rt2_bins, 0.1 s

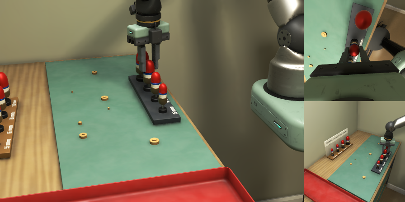R 440 -102 961, 0 1 -100, -94 -33 0, 31. Camera 738 1160 1435, -22 -89 -41, -97 24 -1

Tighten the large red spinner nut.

0 128 128 128 128 127 84 254
